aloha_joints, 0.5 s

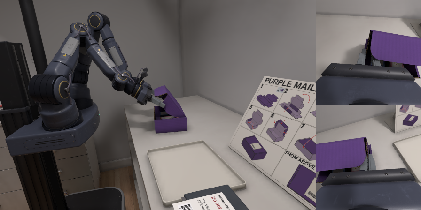R joints -72 70 -65 129 -3 -26 56, 505 -126 140, 81 -14 -57, -18 -98 -3, 2. L joints -40 45 -25 124 22 -36 -9, 531 75 138, 82 -9 -57, -9 -100 3, 16. Torso joints 510. Base. Camera 355 -976 387, 14 95 -28, 98 -17 -8
[-0.692, 0.790, -0.436, 2.161, 0.379, -0.625, -0.149, 0.15, -1.258, 1.227, -1.131, 2.246, -0.053, -0.461, 0.974, 0.02, 0.510, 0.000, 0.000, 0.000]

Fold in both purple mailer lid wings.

[-0.589, 0.664, -0.402, 2.281, 0.267, -0.663, -0.193, 0.14, -1.253, 1.216, -1.127, 2.241, -0.065, -0.447, 0.972, 0.01, 0.509, 0.000, 0.000, 0.000]
